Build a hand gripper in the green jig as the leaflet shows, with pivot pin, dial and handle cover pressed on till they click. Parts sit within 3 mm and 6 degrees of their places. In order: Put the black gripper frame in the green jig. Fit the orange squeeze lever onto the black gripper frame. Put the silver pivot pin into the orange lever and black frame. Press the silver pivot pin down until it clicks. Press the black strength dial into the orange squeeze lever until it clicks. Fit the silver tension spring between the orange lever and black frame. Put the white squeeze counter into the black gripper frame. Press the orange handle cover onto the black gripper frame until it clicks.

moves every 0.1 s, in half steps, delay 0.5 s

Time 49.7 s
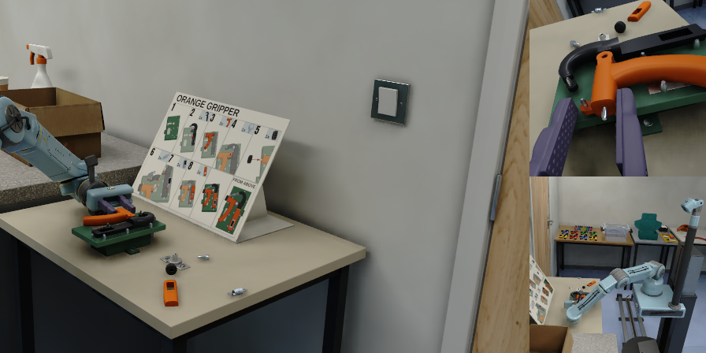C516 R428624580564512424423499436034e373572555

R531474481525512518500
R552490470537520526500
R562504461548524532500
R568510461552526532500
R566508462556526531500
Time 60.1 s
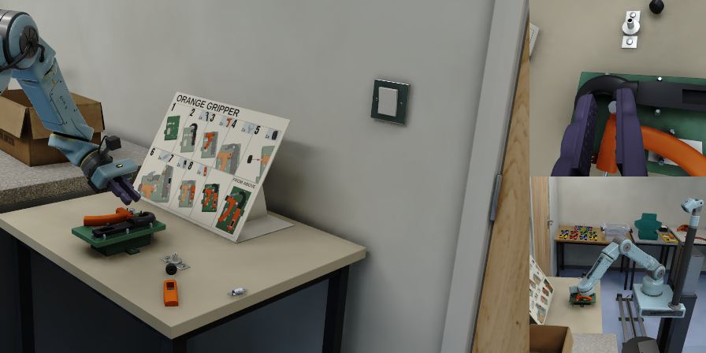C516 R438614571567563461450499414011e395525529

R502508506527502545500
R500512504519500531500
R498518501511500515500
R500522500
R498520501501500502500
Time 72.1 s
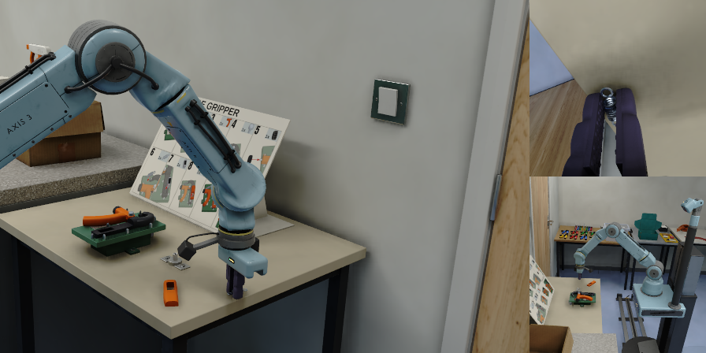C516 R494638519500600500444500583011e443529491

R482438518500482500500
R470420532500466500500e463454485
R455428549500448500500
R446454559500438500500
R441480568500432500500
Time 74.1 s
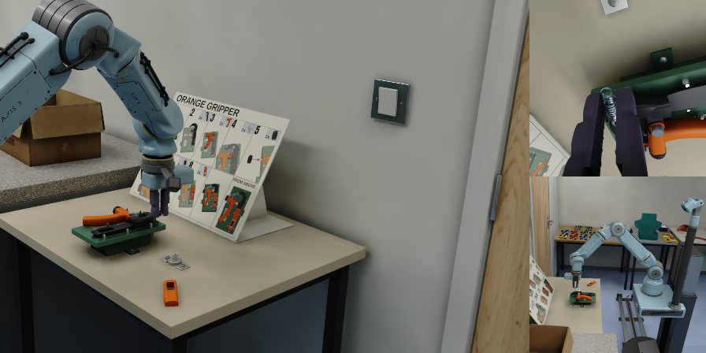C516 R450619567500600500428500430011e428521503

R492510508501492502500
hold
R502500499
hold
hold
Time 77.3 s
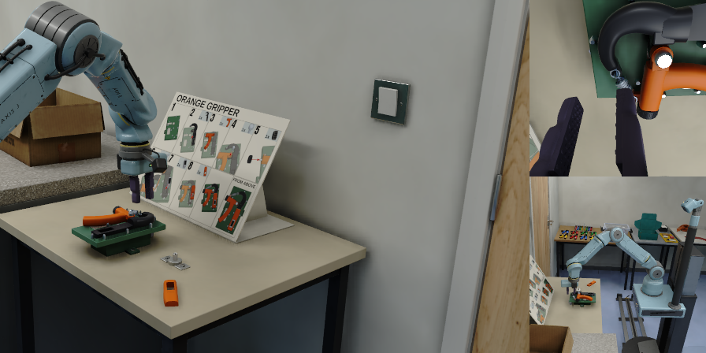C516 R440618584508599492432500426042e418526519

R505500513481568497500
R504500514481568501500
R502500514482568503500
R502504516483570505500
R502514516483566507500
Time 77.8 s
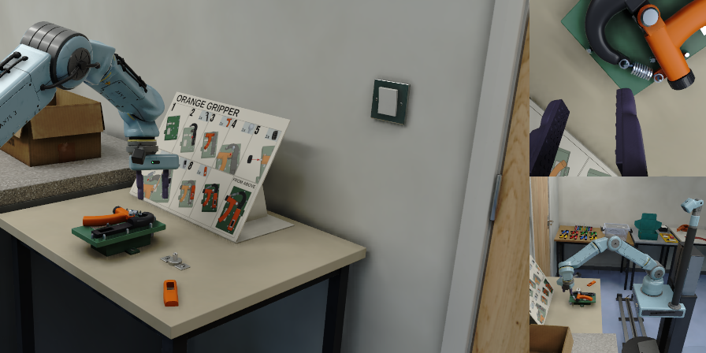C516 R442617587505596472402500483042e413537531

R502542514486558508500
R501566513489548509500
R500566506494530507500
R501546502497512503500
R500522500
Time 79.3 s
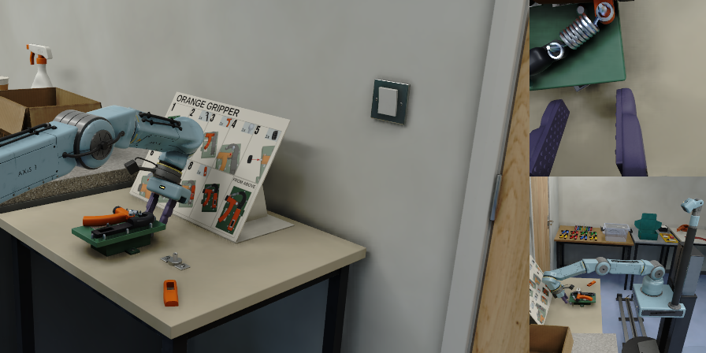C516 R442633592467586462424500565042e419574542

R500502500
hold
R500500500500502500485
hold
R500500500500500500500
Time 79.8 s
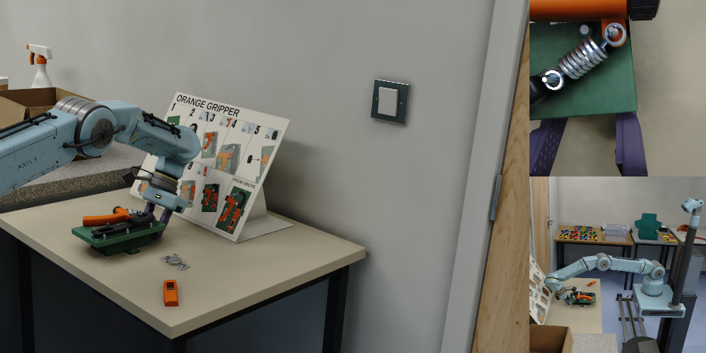C516 R441637589467587462424500565042e420567540

R500500500
R500500500
R500500500500500500492
R503500501
R508498503500502500500
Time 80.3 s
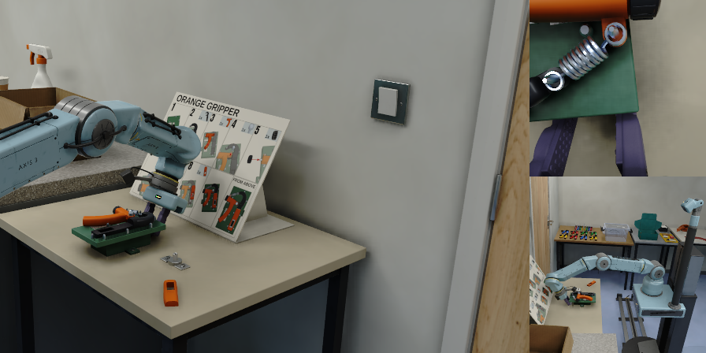C516 R441637589467587462425500566032e421567540

R516498502500508500500
R525500498500514500500
R529500497500520500500
R530500499500522500500
R527500497500520500500
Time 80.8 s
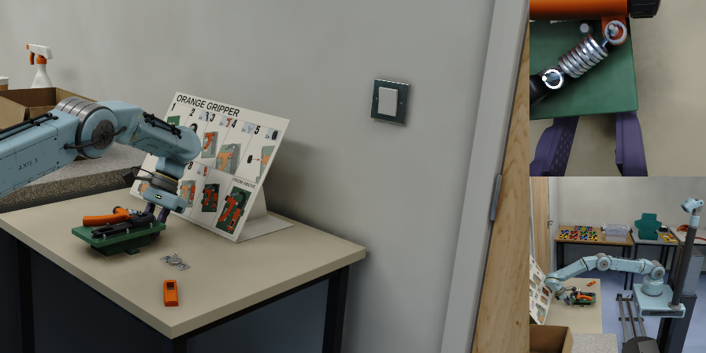C516 R441637589467587462425500566032e421567540

R517504499500514500500
R508502499
R502500499500502500500
R502500499
hold
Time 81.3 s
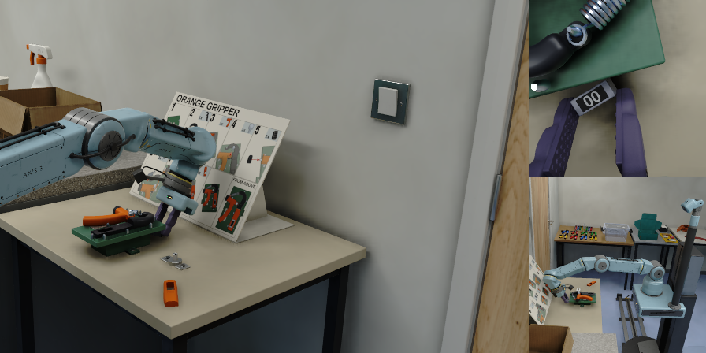C516 R448637589462587468436500577032e425572539

hold
R500500500500500500510
R500500500500500500508
hold
hold
R498500501502496499500
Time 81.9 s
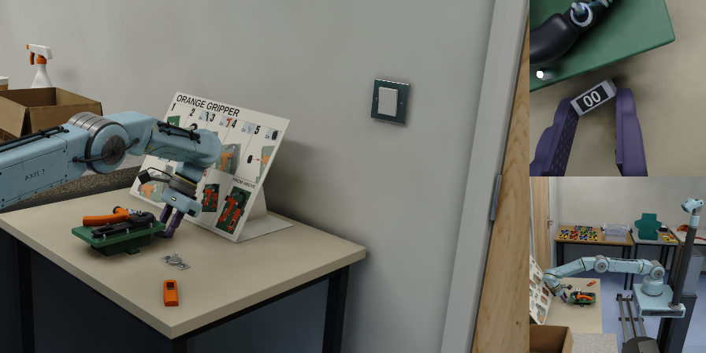C516 R450637589460587470440500580032e427574538

R497498499506490493500
R495498498510480487500
R494496496517468482500
R494496496520462481500
R494494496521464483500
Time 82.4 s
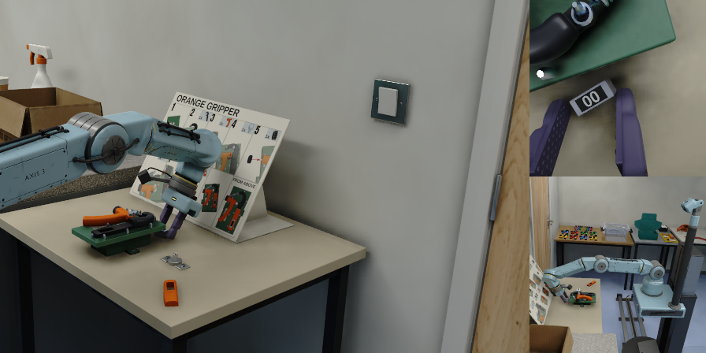C516 R450637589460587470440500580040e427574538

R495496498514474488500
R501498497508486492500
R504500498503494497485
R504500498502498499500
hold
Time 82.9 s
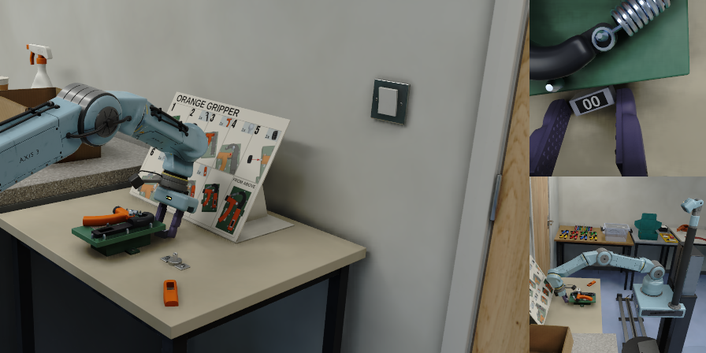C516 R448636588479594474421500562040e423554534

hold
hold
R500500500500500500493
R500492500500500500504
R500476500
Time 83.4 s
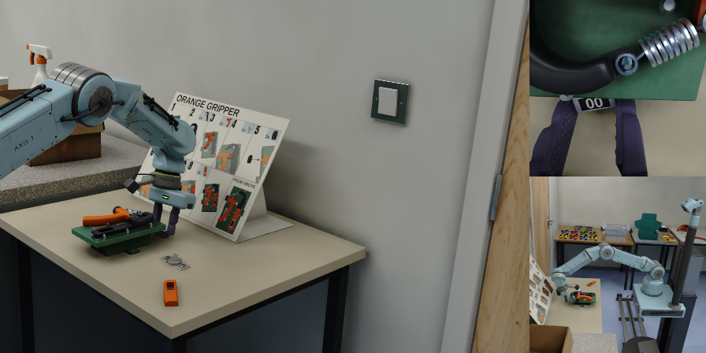C516 R448636588486597478416500554030e422551533

R497450499500502500500
R496420495500508500500
R492414486500520500500
R486430476500538500500
R481458469498554501500
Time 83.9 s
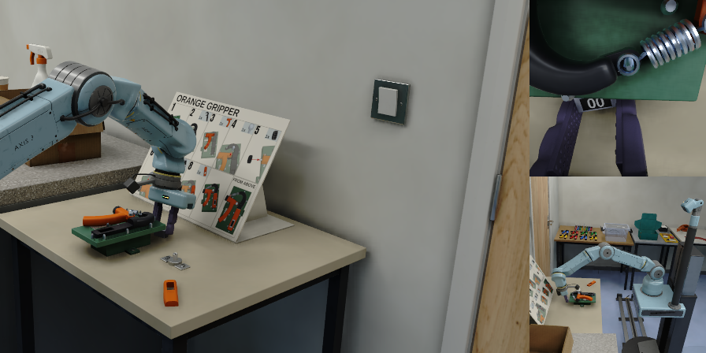C516 R448635588486597478416500554030e422549533

R477482464498562501500
R475496461501568502500
R475500461501570502500
R475500461500568500500
R478500462500568500500
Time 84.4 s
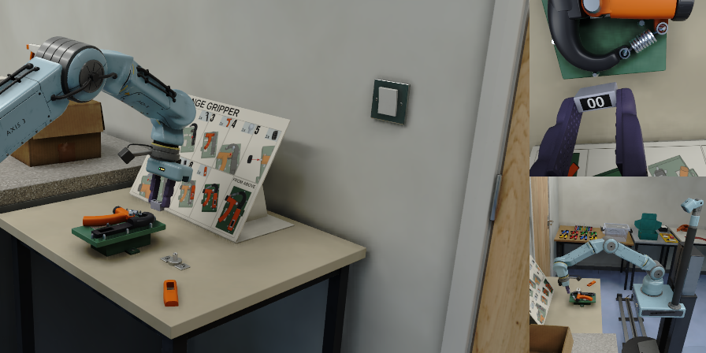C516 R446617584482597482429500570030e418535526

R477498460500570500500
R478500462499568503500
R478500462499568503500
R477500460500568500500
R480500463500564500500
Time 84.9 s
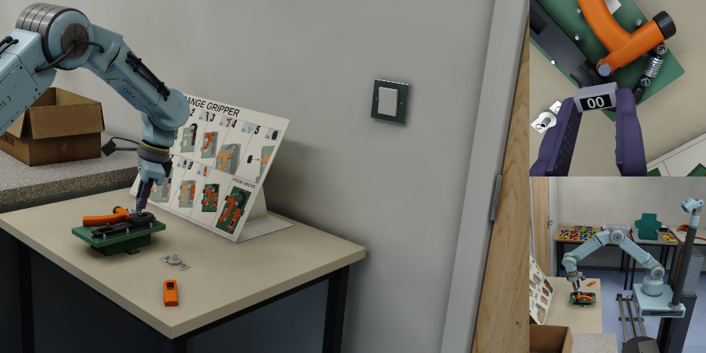C516 R439616573475597496485500599030e414521516

R482502466500558500500
R487510475500544500500
R491522484500526500500
R498524494498512501500
hold
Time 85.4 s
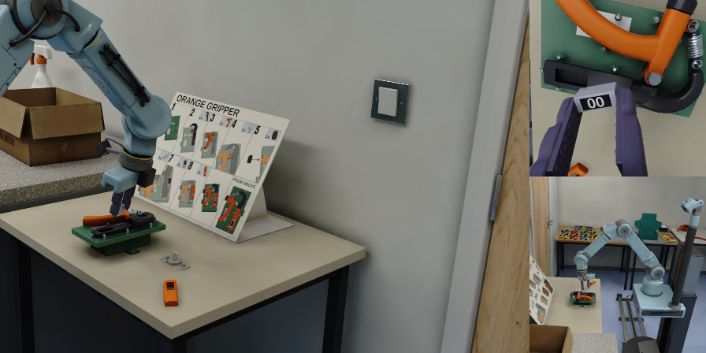C516 R434616564477597511542500591030e407512509

hold
hold
R500500500
R499504498
R500510496
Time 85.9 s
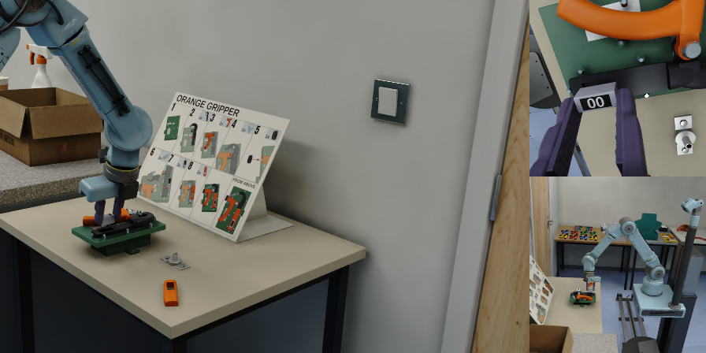C516 R431619558482597518571500570030e403509507

R501514497
R501514497
R500512500
R500510500
R500508500
R500504500
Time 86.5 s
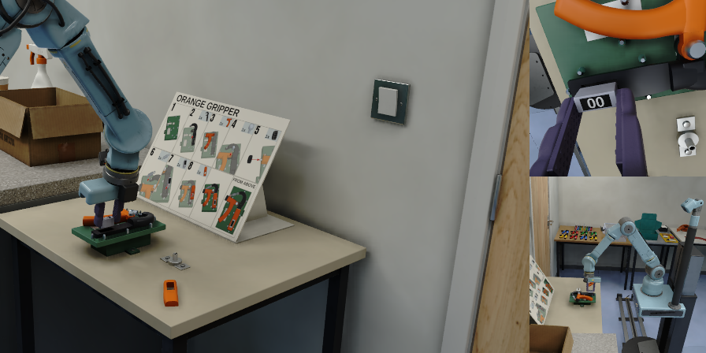C516 R431621557482597518571500570030e404510508

hold
hold
R500500500502500499510
R500500500502500499505
R500500500500500500500
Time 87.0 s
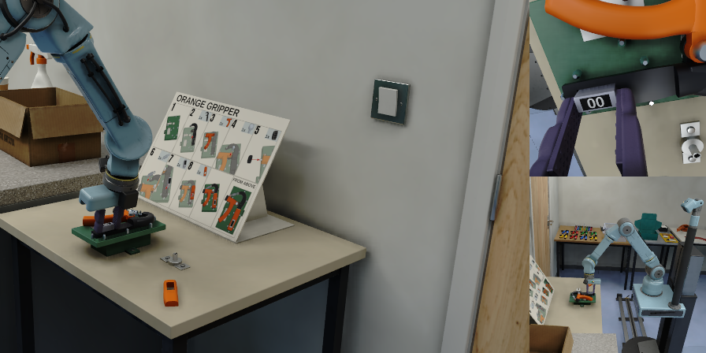C516 R431623557482597518571500570030e405511509

hold
R501498502
R503494501
R503484501
R504474498500502500500
R515474483497506499500
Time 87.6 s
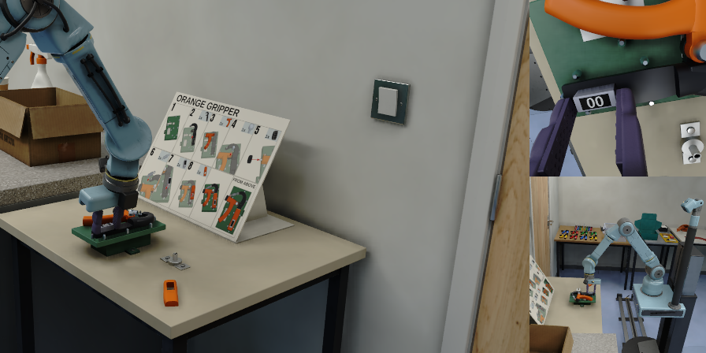C516 R431623557482597518571500570035e405511509

R534484462496514495500
R555492440492524492503
R571498421488530492500
R580500411486534493500
R583500407486536493500
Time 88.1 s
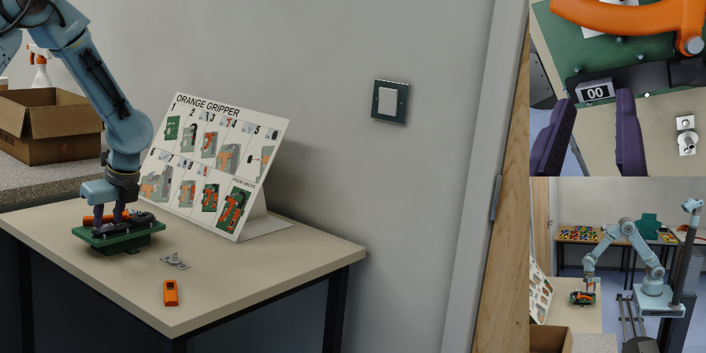C516 R432619557482597518572500570035e404509507

R582504405486536493500
R582512405486536493500
R575532415487532495500
R562558429488528496500
R545566451490520498500
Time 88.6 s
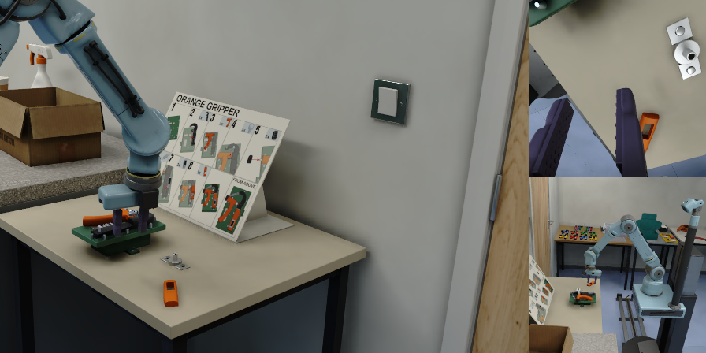C516 R451618535494599511589500546038e406507502

R523556473495510498500
R507534491
R499514498
hold
hold
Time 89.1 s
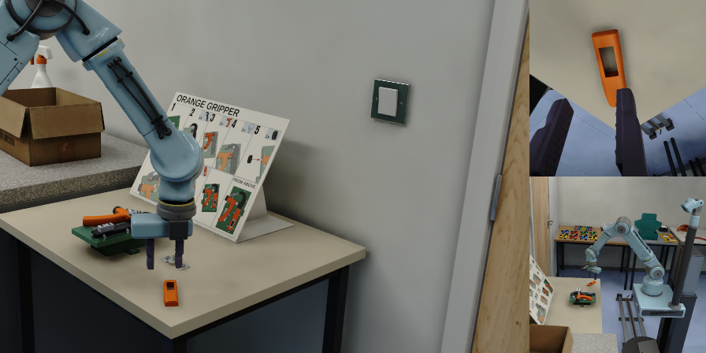C516 R470629514500600501598500520038e418514504

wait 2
R499506498500502500500
R498514496500504500500e510506498
R498520496e513508499
R499518498500502500500e512510502
R498516501e508508503
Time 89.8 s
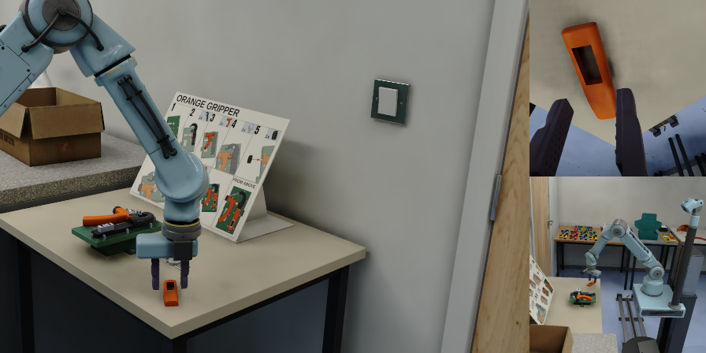C516 R470633513500600500598500519038e420517505

R497512499500502500479e505506502
R497506499e504504500
hold
hold
hold
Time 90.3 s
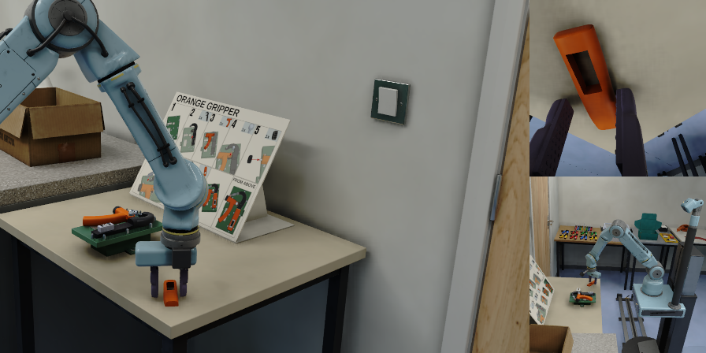C516 R470637513500600500599500517038e423519506

hold
hold
R500486500500498500490
R497466503500494500500
R488436514500482500500
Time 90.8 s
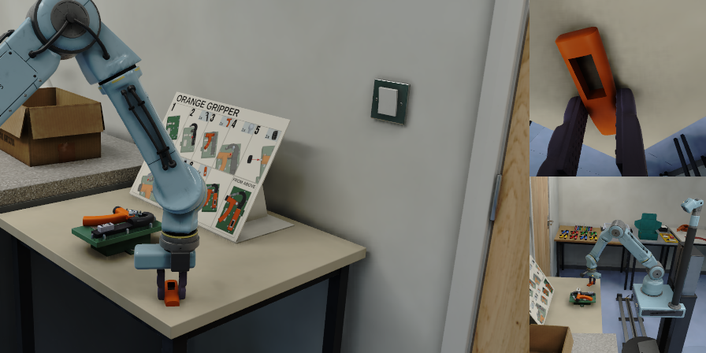C516 R470638513500600500599500516024e423519506

R478416526500468500500
R469424539503452501500
R462442548503440501500
R459470552503436501500
R458490554501434502500
R458500554502432504500
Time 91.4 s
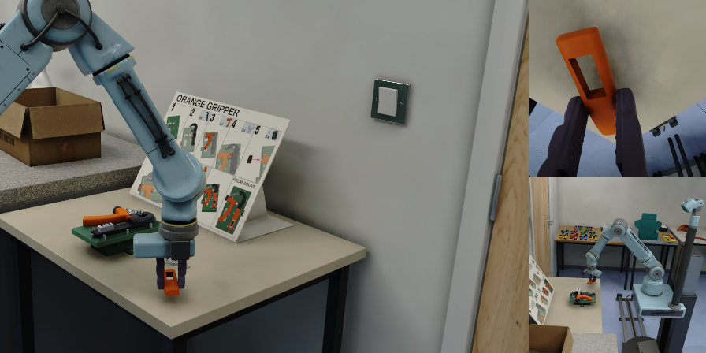C516 R469630514500600500597500523024e418515504

R458500554502432504500
R459500552503434503500
R459500552502434504500
R459500552502432504500
R457500553501432502500
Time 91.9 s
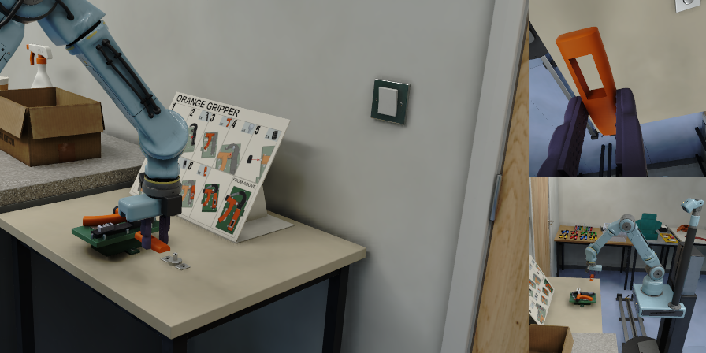C516 R459618526498600502572500570024e409507500

R456500551499434503500
R457500553499434503500
R459502552500434504500
R459500552499434503500
R462500548499438503500
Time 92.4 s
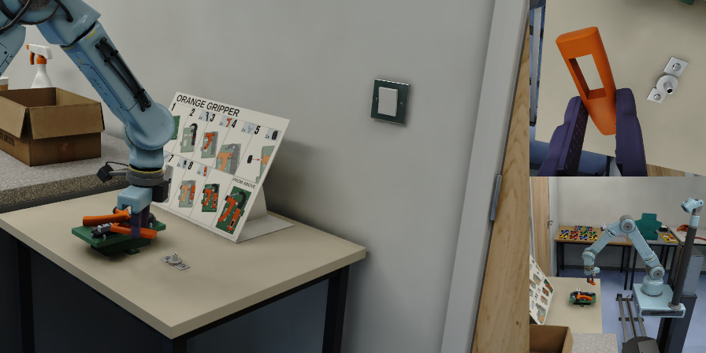C516 R446618542493600501509500600024e408508503

R467502540499446503500
R477508529498462501500
R487514516500480500500
R494510507500492500500
hold
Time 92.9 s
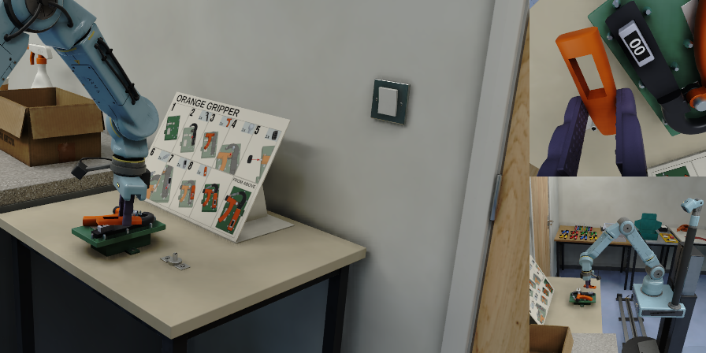C516 R436618555492600495454500589024e407510507

hold
hold
R500504500
R501508502500502500500
R502510504
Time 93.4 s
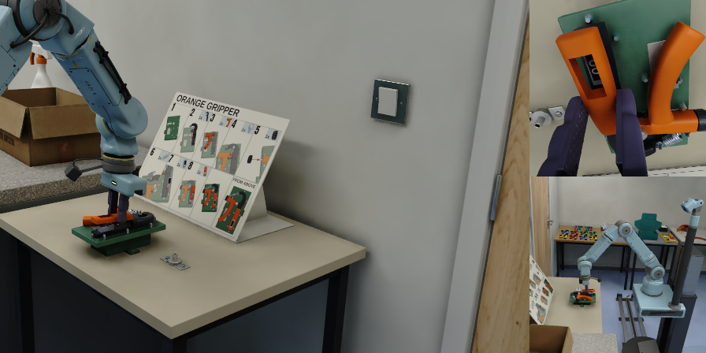C516 R430620561493599492429500571024e407513511

R503506503
R503506501
R500508500502500499500
R500510500508500492500
R500510500512500488500
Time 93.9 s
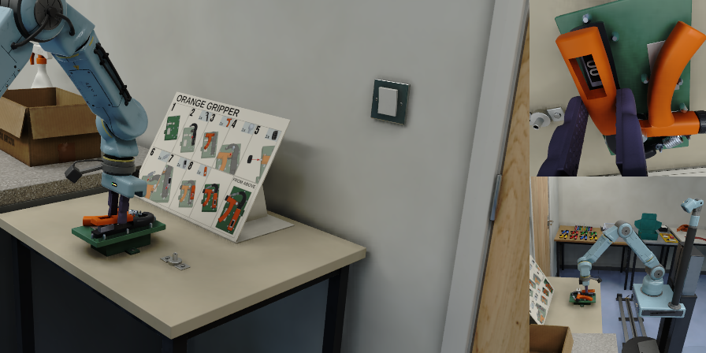C516 R430621562493599492430501571024e407514512

R500512500511500489500
R500516500
R500518500
R500522500500500500500
hold
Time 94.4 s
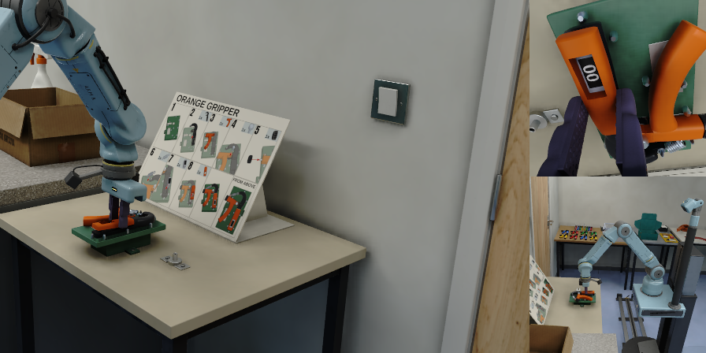C516 R431623562497600497430500571024e407514512

hold
R500516500
R500512500
R500506500
R500502500
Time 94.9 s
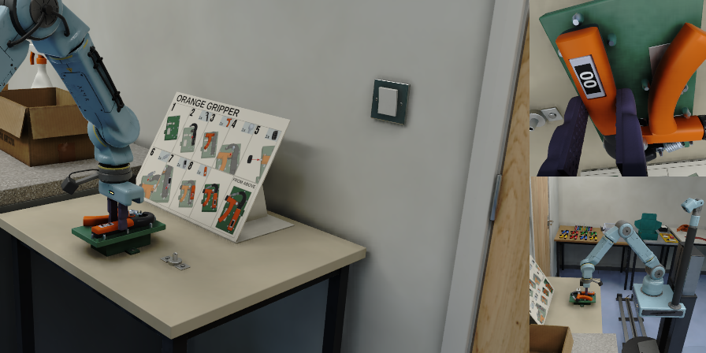C516 R430624562500600499430501571024e406513512

hold
R501502502500500500510
R501502502500500500508
R500500500
hold
hold
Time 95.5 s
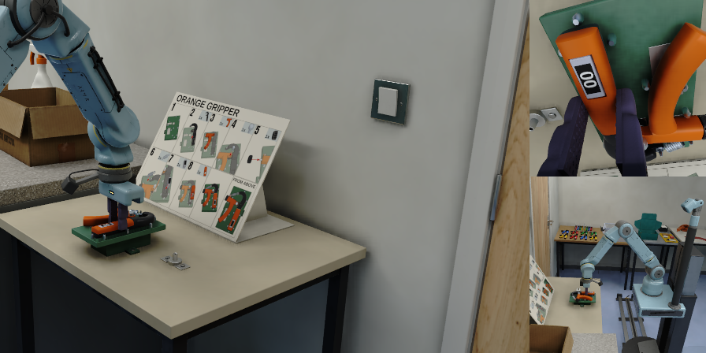C516 R430624562500600499430500571024e406513512

R498496501
R499490503
R499478503
R497466503
R487440510
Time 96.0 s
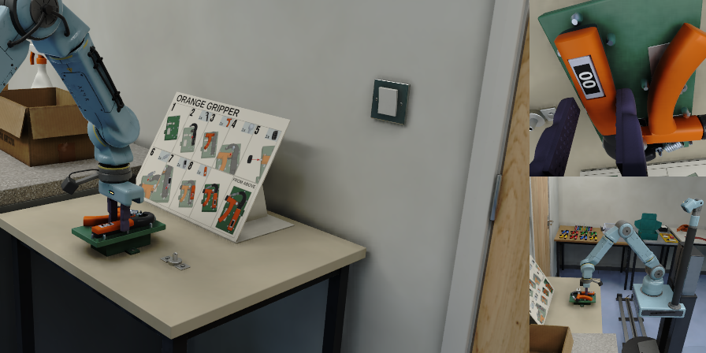C516 R430624562500600499430500571032e405513512

R475420523500500500513
R457420542
R446438553
R455464547
R471486529
